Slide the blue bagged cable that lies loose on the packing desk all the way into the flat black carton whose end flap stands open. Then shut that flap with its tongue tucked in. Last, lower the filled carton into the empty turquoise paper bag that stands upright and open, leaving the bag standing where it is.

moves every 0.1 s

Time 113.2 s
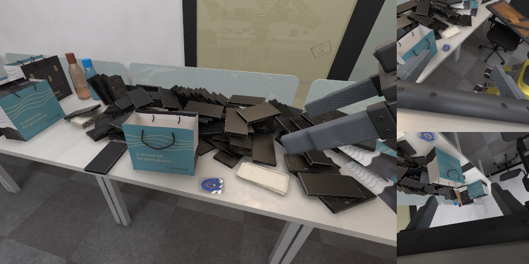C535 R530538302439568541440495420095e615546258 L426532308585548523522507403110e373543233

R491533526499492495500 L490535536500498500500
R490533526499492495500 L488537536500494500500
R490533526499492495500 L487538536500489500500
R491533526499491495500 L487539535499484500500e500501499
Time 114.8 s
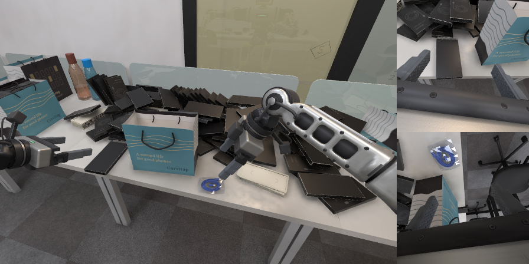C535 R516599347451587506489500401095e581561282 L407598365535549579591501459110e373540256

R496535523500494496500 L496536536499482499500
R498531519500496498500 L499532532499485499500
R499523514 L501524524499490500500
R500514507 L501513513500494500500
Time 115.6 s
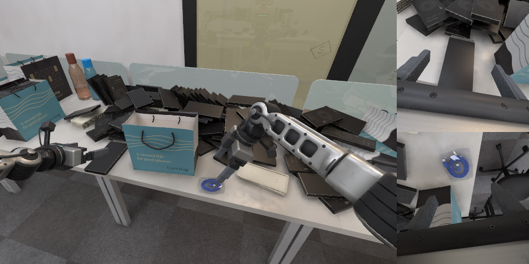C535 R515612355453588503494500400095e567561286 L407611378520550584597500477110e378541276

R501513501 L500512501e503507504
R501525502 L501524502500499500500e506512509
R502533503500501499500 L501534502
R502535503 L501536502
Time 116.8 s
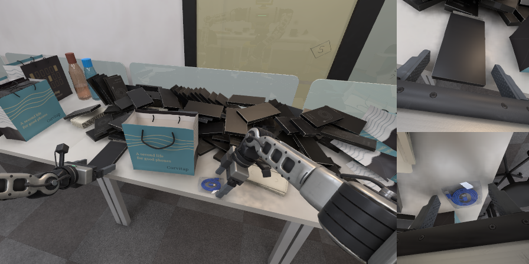C535 R516632356453588503493500400086e555565286 L408631379519550585598500478110e384552284

hold
hold
R500501500 L500501500
R500503500 L499503500
R500503500 L499503500
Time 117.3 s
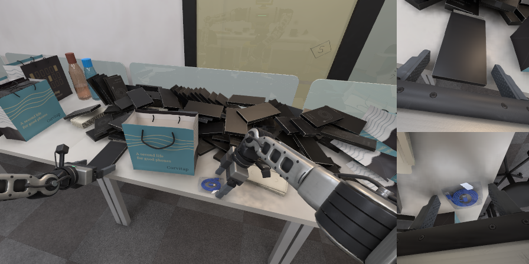C535 R516633356453588503493500400086e554565286 L407632378519550585598500478110e384552284

R500503500 L500503500
R500503500 L501503500
R499502500 L500503500
R499504500 L500503500
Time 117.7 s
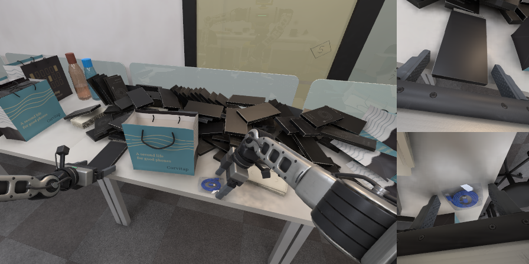C535 R516633356453588503493500400086e553564286 L407633379519550585598500478110e384553285

R499505500e489496501 L500504500
R500500500e503503500 L500500500
Re510505500
hold
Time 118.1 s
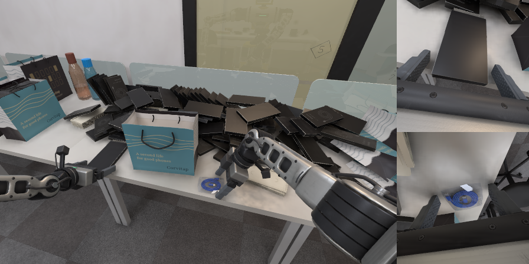C535 R516633356453588503493500400086e553564286 L407633378519550585598500478110e384552284

hold
hold
hold
R500500500500500500495 L500501501500500500495
hold
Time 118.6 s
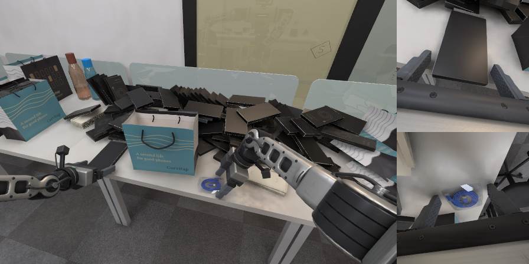C535 R516633356453588503493500400081e553564286 L407633379519550585598500478105e385553285

R499500500500500500495 L500501500500500500495
hold
R500501500500500500495 L500501500500500500495
hold
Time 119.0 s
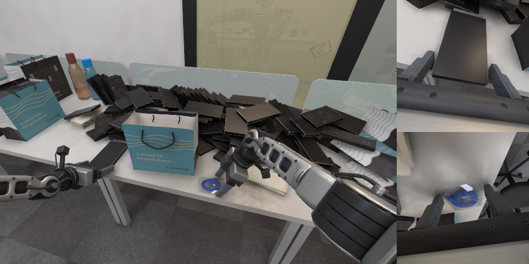C535 R516634356453588503493500400072e553564286 L408633379519550585598500478097e385553285

R500500500500500500495 L500501500499500500495
hold
R500500501500500500495 L500501500500500500495
hold
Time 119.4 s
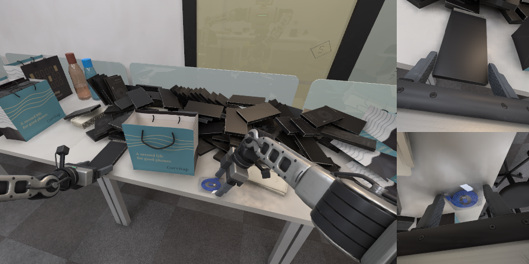C535 R516634356453588503493500400069e552564286 L407633379519550585598500478088e384553285

L500501500500500500495
hold
R500500500
hold
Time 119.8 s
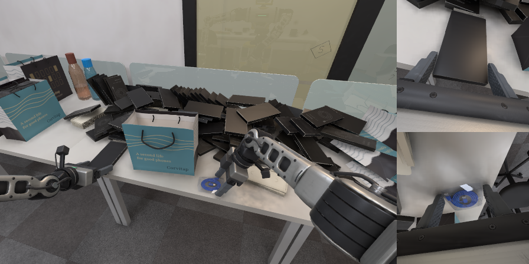C535 R515633356453588503493500400069e552564286 L407633379519550585598500478086e385553285

L500501500500500500495
hold
hold
hold
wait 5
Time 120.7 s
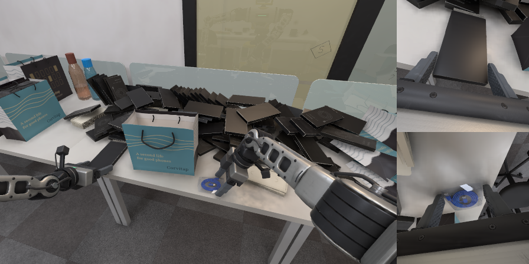C535 R516634356453588503493500400069e552564286 L407633379519550585598500478086e385553285

hold
hold
hold
hold
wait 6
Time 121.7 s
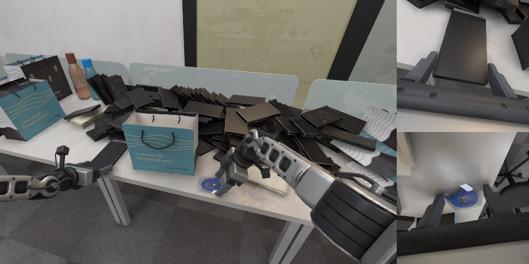C535 R516634356453588503493500400069e552564286 L407633379519550585598500478086e385553285

hold
hold
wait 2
R502494500 L499496492
R504487499 L498490481
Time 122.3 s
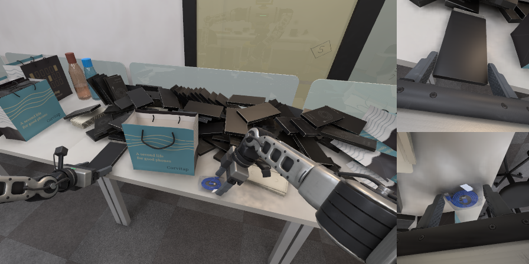C535 R516632356453588503493500400069e554564286 L407632376519550584598500478086e384552283

R509479497 L498480470
R511472496 L501475462
R513468494500500500500 L506472459
R514467493e529497495 L512471460
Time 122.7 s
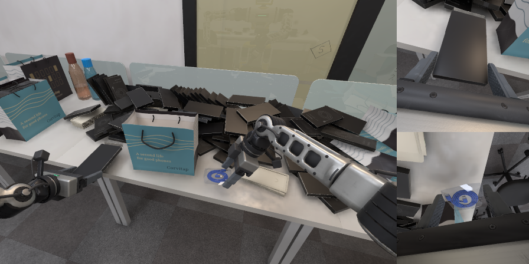C535 R521619354454589504493500400069e569564285 L408621359519550585598500479086e376542271

R516468492500500499500 L519470463500503500500
R516469491 L524470467500507500500
R516469490 L530471470501512499500
R516470489499500499500 L534472472501515499500
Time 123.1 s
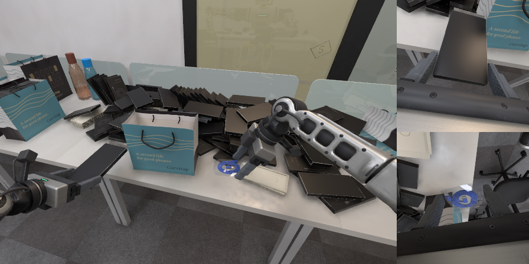C535 R528605350455589504492501400069e580561282 L420608344529550582594499466086e373533257

R517471488 L536474476501517499500
R517472488 L537476479501518499500e499497481
R518472487500500499500 L537478482501518499500e499502484
R518472486 L537479484501518499500e499504488
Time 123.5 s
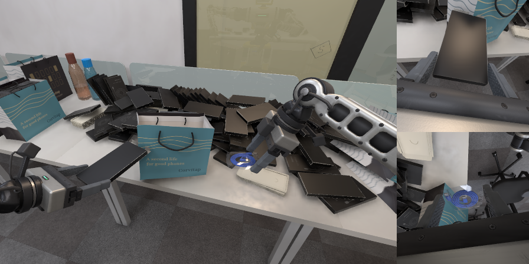C535 R536593344457590504492501400069e590557279 L436598335551548571582499443086e372530249

R518473485499501499500 L537481485500518499500e500510491
R519473485 L537481487500518499500e499515495
R519474484500500499500 L538482489501518499500e499512504
R519475484500500499500 L538483489501517499500e500510511
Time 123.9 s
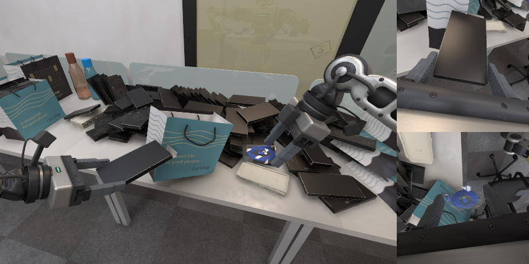C535 R545580338458591505491501400069e598552274 L452590329569547555563498423086e372534247

R519476483499500499500 L537484490500517499500
R519476482499500499500 L537484491500518499500
R519476481 L539485491501518499500
R518478481 L539485492501517499500
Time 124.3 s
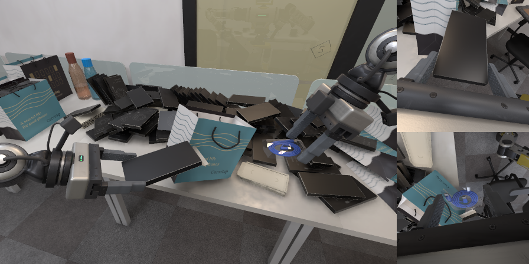C535 R552571330459591504491500400069e606548269 L467584326580546538544498410086e373537257

R516481482 L539486493501517499500
R514485483499500499500 L540487494501517499500
R511489484 L541487496500517499500
R509492485500500500500 L543488496500517499500
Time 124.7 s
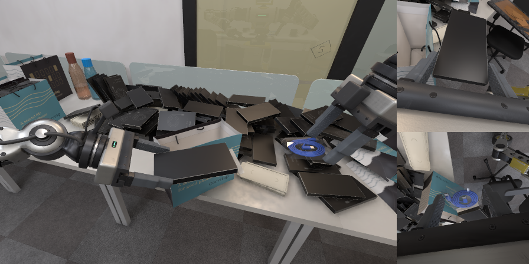C535 R559563322460591504491500400069e611546264 L487577323588545513515499401086e378539274

R505497487 L545490498501517499500e525499549
R502501488 L545491499501516499500
R498505492 L536494501501513499500
R496507496 L525497501500508499500
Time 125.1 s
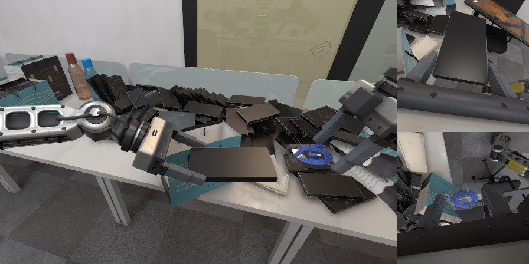C535 R559565317459591504491500400069e614547260 L504574323590544493493500400086e389540294

R495506499 L512499501500504500500
R496505500 L504500500500501500500
R497504500 L500500500
R498503500
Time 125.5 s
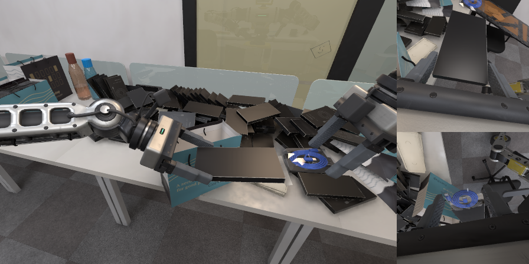C535 R558567317460591504490500400069e614548260 L506574323590544491491499400086e392540297

hold
hold
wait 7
R500500500500500500504
R500501501
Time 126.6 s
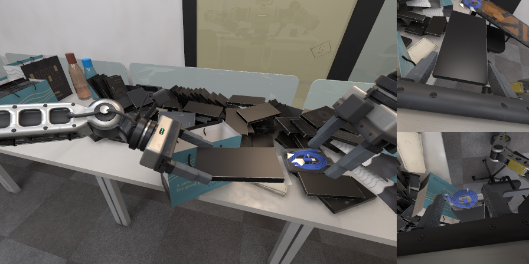C535 R558567317460591504491500400069e614548260 L506574323590544491491499400086e392540297

R501503502499500500500
R501505501
R500505500
R500505500
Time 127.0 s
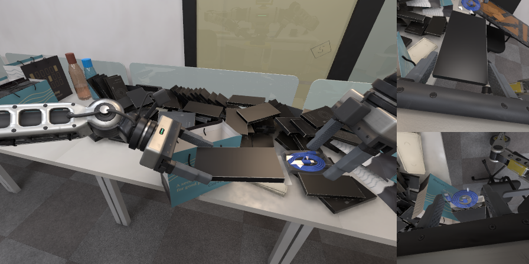C535 R558569318460591503491499400069e613549260 L506574323590544491491499400086e392540297

R501504500
R500503500
R499502500
hold
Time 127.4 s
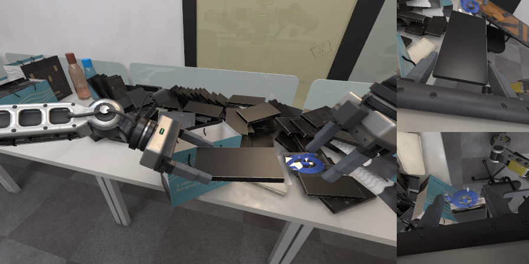C535 R558570318460591503491499400069e613549259 L506574323590544491491499400086e392540297

R498501500
R497500500
R497500500
R497500500
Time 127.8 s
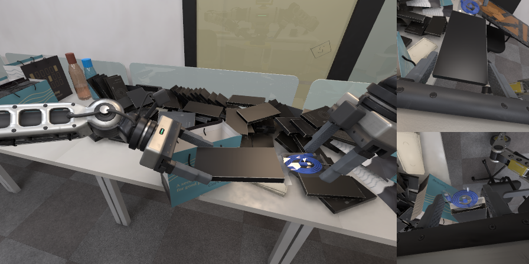C535 R557570318460591503491499400069e613549260 L506574323590544491491499400086e392540297

R497500501
R496500501
R495500500
R501500500 L501500500
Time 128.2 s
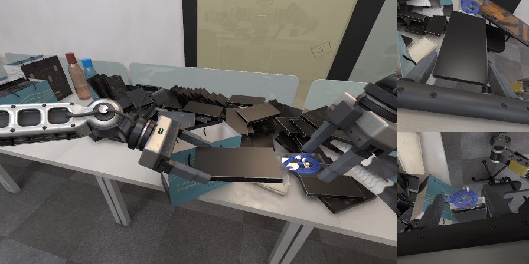C535 R556571318460592503490499400069e613549260 L506574323589544491491499400086e392540297

L501500500
R501500500
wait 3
R501500499
R503500499
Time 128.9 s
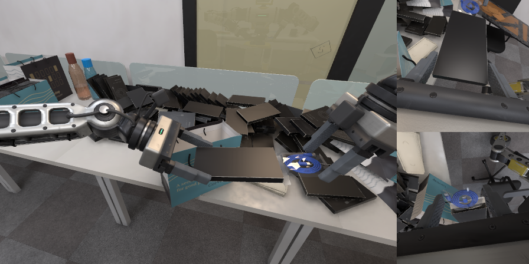C535 R556570318460591503491499400069e613549260 L506574323590544491491499400086e392540297

R504499500
R502499500
R499499500
R498499500
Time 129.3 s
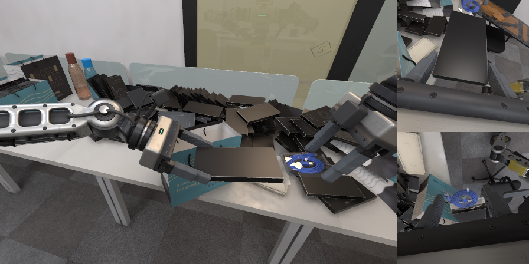C535 R557570318460591503491499400069e613549260 L506574323590544491491499400086e392540297

R497500500
R496501500
R496501501
R497500501
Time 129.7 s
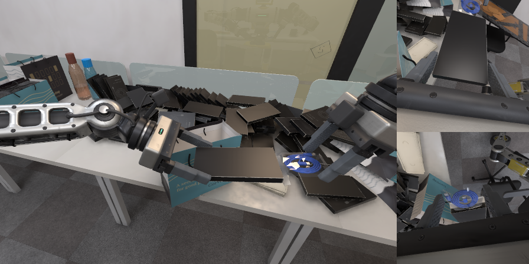C535 R556570318460591503490499400069e613549260 L506574323590544491491499400086e392540297

R496500500
R500500500 L500500500
hold
hold
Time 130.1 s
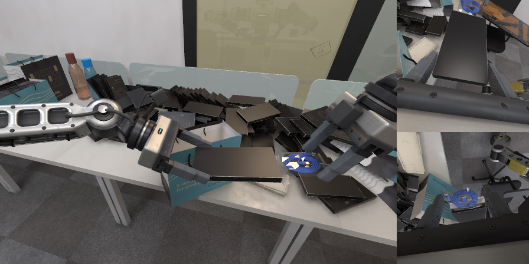C535 R556570318460591503491499400069e613549260 L505574323590544491491499400086e392540297

hold
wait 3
R503499499
R505499499
R504500499
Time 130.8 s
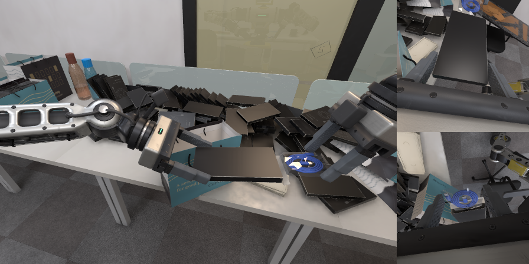C535 R557570318460591503491499400069e613549260 L505574323590544491491499400086e392540297

R502502500
R500502500
R498502500
R497501500
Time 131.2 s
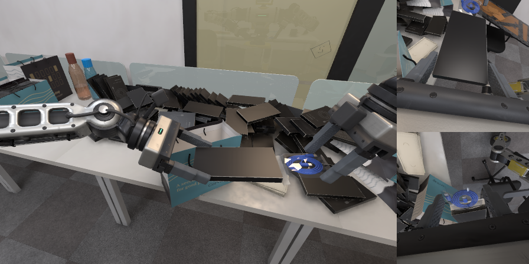C535 R557571318460591503490499400069e613550260 L505574323590544491491499400086e392540297

R496500501
R496500501
R497500500
R497500500
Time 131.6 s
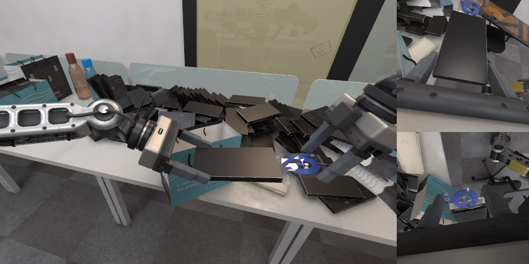C535 R556571318460591503490499400069e613550260 L505574323590544491491499400086e392540297

R497500500
R498500500
hold
hold
R495500501
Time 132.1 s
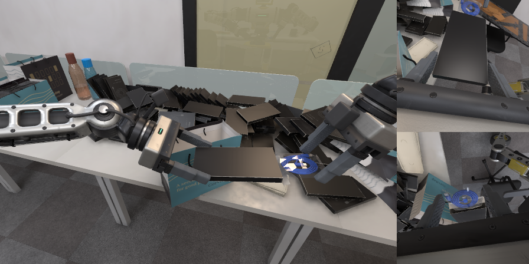C535 R555571318460591503491499400069e613550261 L505574323590544491491499400086e392540297

R490500501
R486501501
R484501502
R483501502
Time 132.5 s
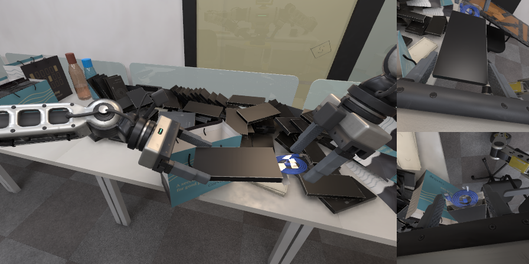C535 R549571319460591503491499400069e610550264 L505574323590544491491499400086e392540297

R483501502
R487501501
R491501500500500500517
hold
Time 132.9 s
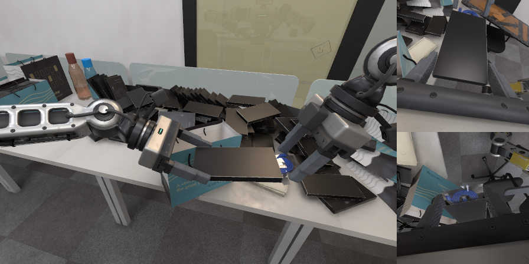C535 R543572319460592503491499400077e608550266 L505574323590544491491499400086e392540297

hold
hold
R502499500
R513497499500500499500 L500500500500500499500
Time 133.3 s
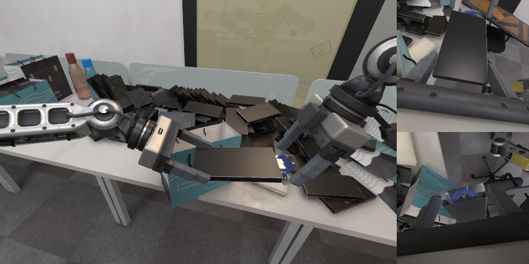C535 R544572319460592503491499400086e608550266 L505574323590544491491499400086e392540297

R523494498501499498500 L500501500499500497500
R521493498506497500500 L500502500499499496500
R513494499511494503500 L500503500500499495500
R509495499514493504500 L501502500500500495500
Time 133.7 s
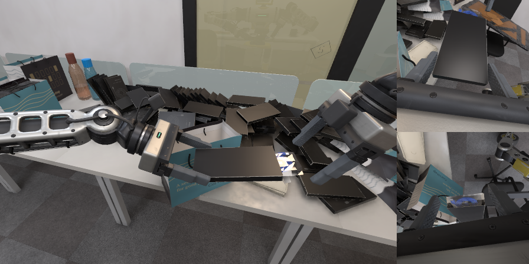C535 R551569319459591510495508400086e613550261 L506575323592539492491499400086e391543296

R507495499515493505500 L501502500499500496500
R506495499515492506500 L501502500500500496500
R505495500514491505460 L500502500500500495500
R505494500514491504460 L500502500499500495500
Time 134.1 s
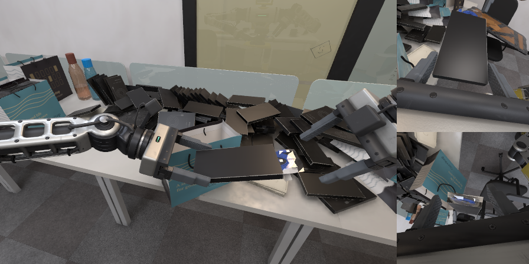C535 R554566318449582525507533406066e618553251 L506576323595532491491499400086e391546295

R504494500514491504460 L501503499499500494500
R504493499514491504460 L502504499500501493500
R504492499514490503467 L502504500500500492500
R504491500514489502500 L503504500499500491500
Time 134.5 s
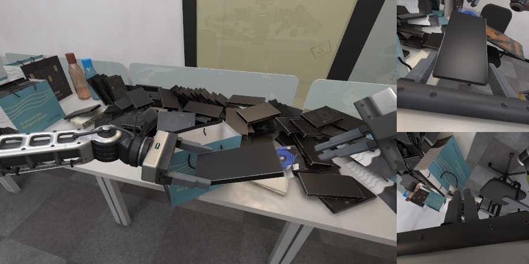C535 R556563318440573534518554418007e621555244 L507578323597521491491499400086e391551294

R503490500514489500500 L504505500499500490500
R502489500513489499500 L504505500499500488500
R500489500512488499500 L505505499499500487500
R499491500512487499500 L505505500499499488500
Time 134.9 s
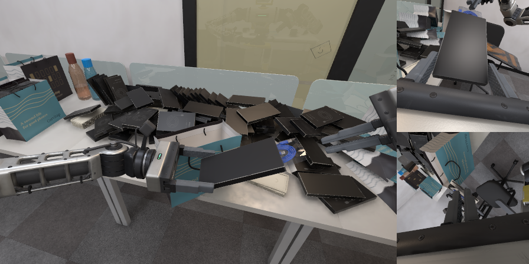C535 R557558318435566537532568434007e622556241 L509580323600503491491500400086e393561292

R498493500511487500500 L506505500499500489500
R497494501511486501500 L505505499498500491500
R497497502510486503500 L504506500497500491500
R496499501510486504500 L503506501497501491500
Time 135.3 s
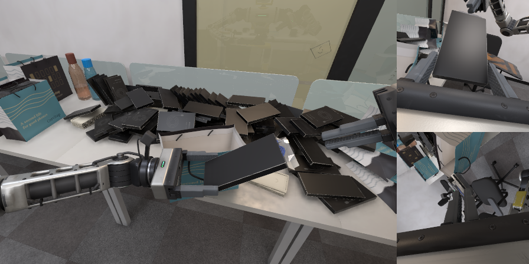C535 R556556318425558533542579455007e620559242 L511582322599491492492500400086e396569291

R496500500510486505500 L503503500498501493500
R497501500509487507500 L503500499
R497503501508488508500 L502500499500500499500
R497504501509488509500
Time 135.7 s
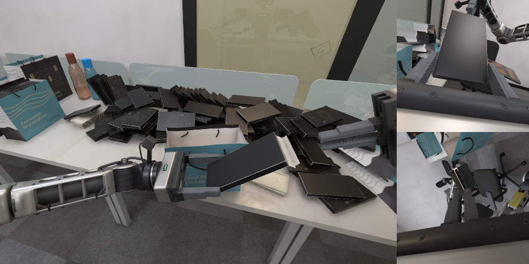C535 R554557318414545524540588475007e618564243 L512582322599486491491499400086e398573290

R496505500509487509500
R496505500509487509500
R496504500508488508500
R496503500506491507500
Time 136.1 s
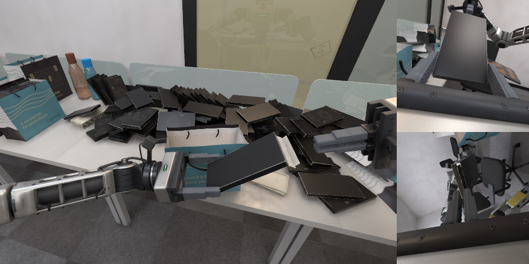C535 R553559318406531512530595493007e613571246 L512582322599486491491499400086e398573290

R497503501504494505500
R498502500502496502500
R500500500
hold
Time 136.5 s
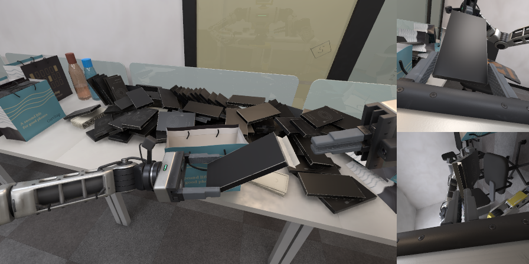C535 R552559318404527508527596498007e611573248 L512582322599486491491499400086e398573290

R500500500
hold
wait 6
R492503501
R484506503
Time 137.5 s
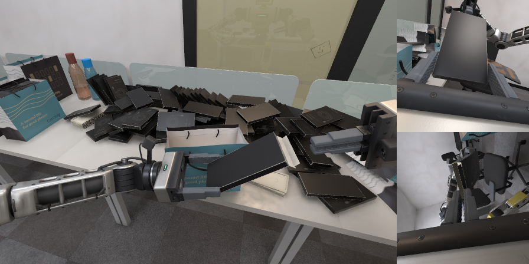C535 R551560319404528508527596497007e611573248 L512582322599486491491499400086e398573290

R482506503
R486504501
R490503500
R492503501
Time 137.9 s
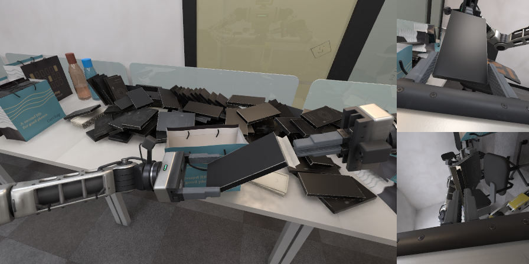C535 R544562319404528508527596497007e609575250 L512582322599486491491499400086e398573290

R494502501499501499500
R495501500499501498500
R497500500500500494500
R497499501499500490500
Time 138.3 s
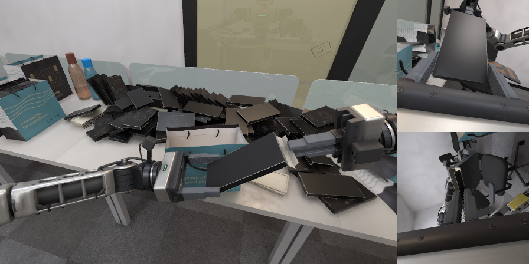C535 R542562320405530509530595496007e609574251 L511582322599486491491499400086e398573290

R497498501499500488497
R498498500499500487500
R498498500499500486508
R498498500499500486500
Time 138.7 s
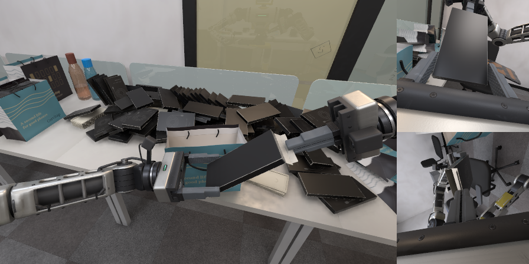C535 R541562320414550508550586495007e610567255 L511582322599485491491499400086e398573290

R498498500499500486500 L500500500
R498499500498500485500
R498499500498500485500
R498499500499500485500
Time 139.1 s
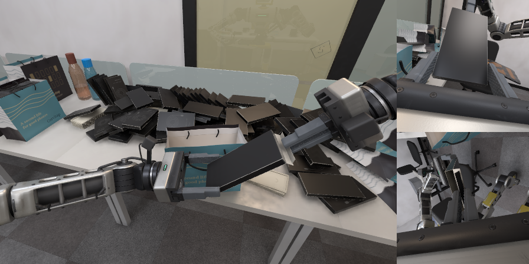C535 R540561320426566506566575493007e609560261 L511582322599486491491499400086e398573290

R498499500499500486500
R498500500499500488500
R498500501499500489500
R498500501499500490500
